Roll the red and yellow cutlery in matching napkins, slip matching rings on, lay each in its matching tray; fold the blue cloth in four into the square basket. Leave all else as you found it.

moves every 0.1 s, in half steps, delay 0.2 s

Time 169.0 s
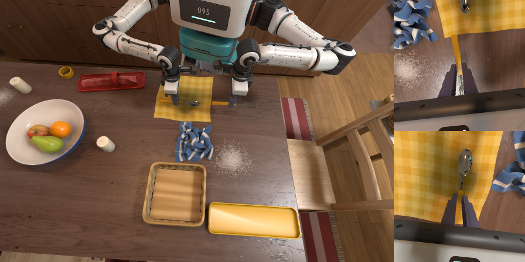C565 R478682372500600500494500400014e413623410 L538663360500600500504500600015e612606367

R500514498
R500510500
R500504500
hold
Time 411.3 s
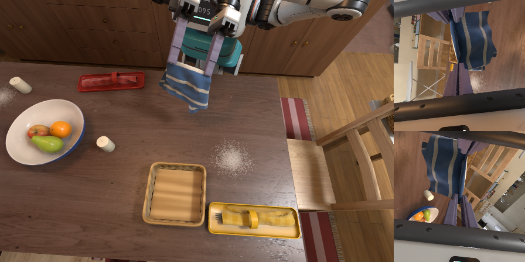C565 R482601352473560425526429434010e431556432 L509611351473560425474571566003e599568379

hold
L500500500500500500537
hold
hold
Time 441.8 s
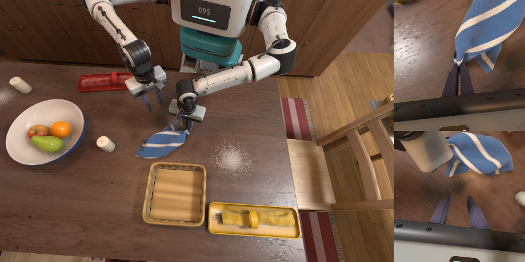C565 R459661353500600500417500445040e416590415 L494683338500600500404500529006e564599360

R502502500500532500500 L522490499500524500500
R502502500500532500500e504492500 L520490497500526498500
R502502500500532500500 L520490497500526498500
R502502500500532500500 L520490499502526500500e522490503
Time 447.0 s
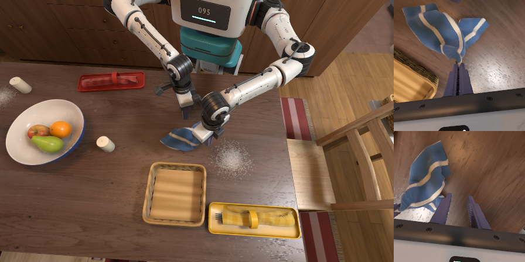C565 R489673352500600500467500595040e439587405 L514671317500600500574499567003e576601359

R534516503500498500500 L492498488500514500500
R538518506
R536518503e530504493 L500500498500502500500
R526514503
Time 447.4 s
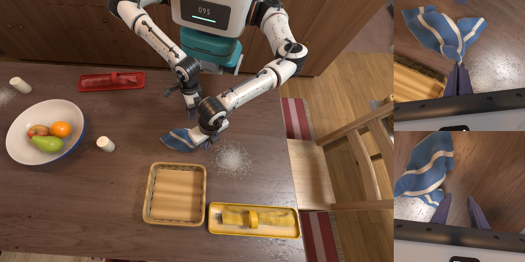C565 R496675353500600500465500594038e443589403 L512671313500600500584500555003e571602359

R514508501
R506504500
hold
hold
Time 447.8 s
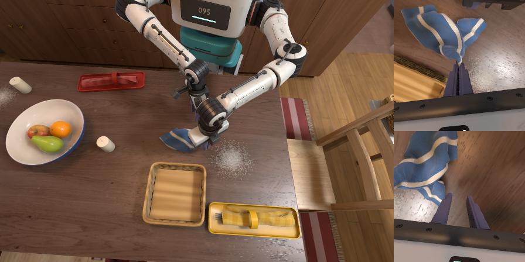C565 R502678354500600500465500594037e448590402 L512671313500600500584500554003e571602359

hold
R498500500 L496500500 B500500501
R496500502 L494500502500502500500 B500500504
R494500504 L492500504 B501500508
R494500506500502500500 L490500504500502500500 B502500511
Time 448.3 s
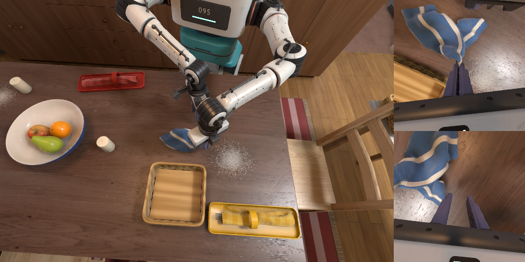C565 R502678354500600500465500594037e448590402 L511671313500600500584500554003e571602359

R490500506500504500500 L486500503500504500500 B503500514
R486500507500504500500 L480500505500504500500 B503500517
R482500507500506500500 L474500507500504500500 B503500520
R478500509500506500500 L472500509500506500500 B503500521
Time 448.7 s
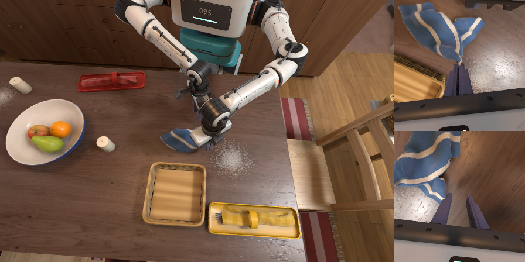C565 R504678354500600500463500593037e448589400 L514671313500600500583500555003e572602360

R476500509500506500500 L468500509500508500500 B503500520
R474500511500508500500 L464500507500508500500 B503500519
R472500511500508500500 L462500506500506500500 B503500518
R474500509500506500500 L464500507500506500500 B502500516
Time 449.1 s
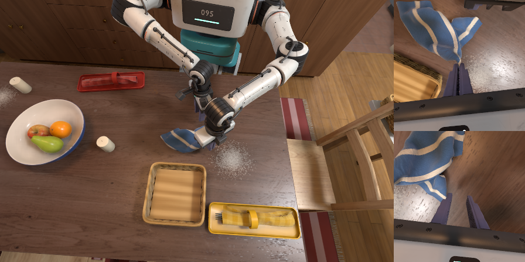C565 R506678353500600500462500592037e447588395 L516671313500600500583500556003e573602362

R478500507502506500500 L468500505500506500500e470496503 B502500513
R480500505502506500500 L470500503500506500500 B502500510
R482500503500504500500 L474500501500506500500 B501500506
R484500503500504500500e492488506 L480502501
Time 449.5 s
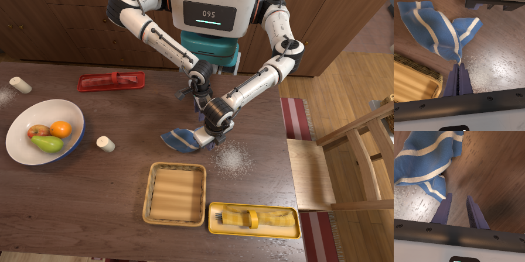C565 R505678353500600500462500593037e445586392 L516671313500600500583500556003e571603364

R488498504500504500500e496490504 L484500501498502500500
R490500502 L488500502
L494500500500502500500
L498500500
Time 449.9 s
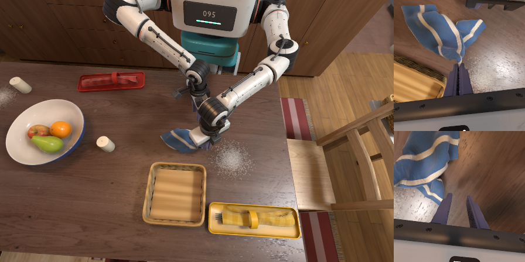C565 R502678354500600500464500593037e443584392 L512671313500600500584500555003e567603364

hold
R498500500 L498500500
hold
hold
hold
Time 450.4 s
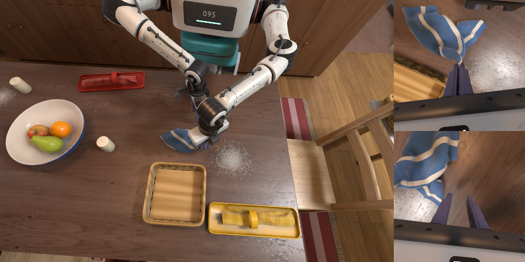C565 R502678354500600500464500593037e442585392 L511671313500600500584500554003e566603364

hold
R502500498500504500500
R506502496500508500500
R512504492500514500500
R516504489500520500500
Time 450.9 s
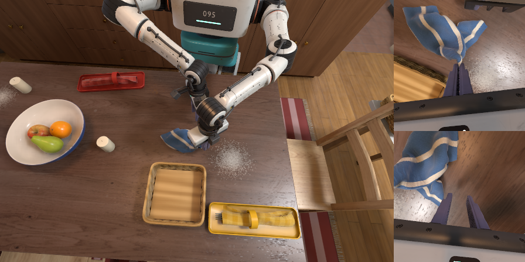C565 R502678353500600500466500594037e442585392 L511671313500600500584500554003e566603364

R519506485500526500500
R523506483500528500500
R523506481500528500500
R523506479500528500500
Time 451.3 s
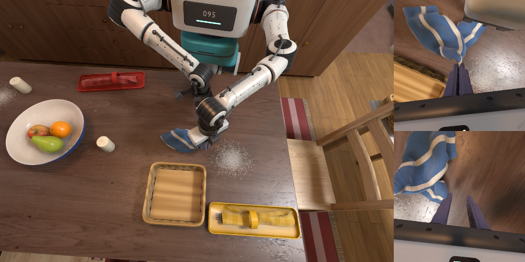C565 R506680351500600500482500598037e446586391 L511671313500600500584500554003e566603364

R523508473500528500500
R523508469498528500500
R521508469498526500500
R519510471500524500500
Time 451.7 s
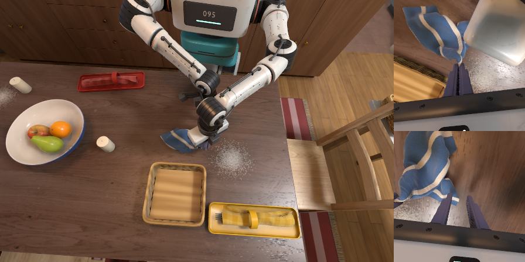C565 R511681345500600501504499600037e454589389 L511671313500600500584500554003e566603364

R513516477500518500500e528514497
R509518484498510500500
R504520492500504500500
R502520498502502500500
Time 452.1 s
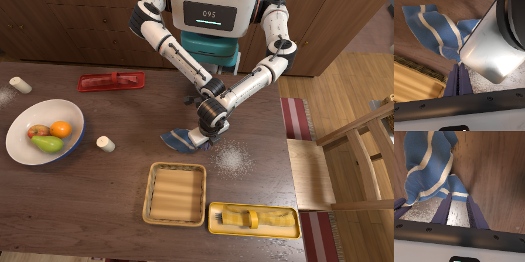C565 R515684340500600499520501598037e461593388 L512671313500600500584500554003e566603364

R500514500
R500508500500500500497
R500504500500500500496
R500500500500500500509
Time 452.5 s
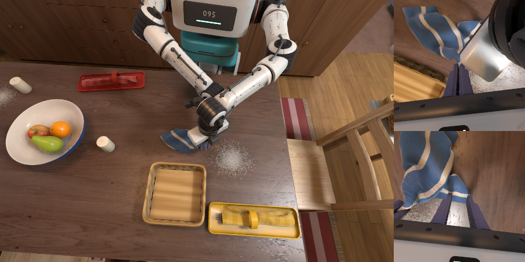C565 R515687339500600500522500598037e462595387 L511671313500600500584500554003e566603364

hold
hold
hold
hold
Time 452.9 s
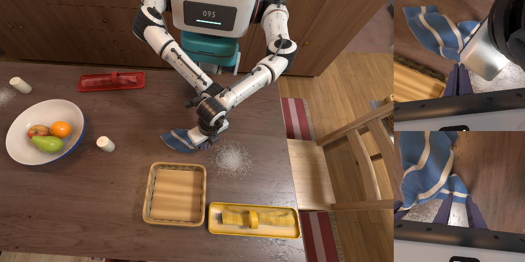C565 R515688339500600500522500598033e462596387 L511671313500600500584500554003e566603364

hold
R500504500500500500496
R500508500500500500491
hold
hold
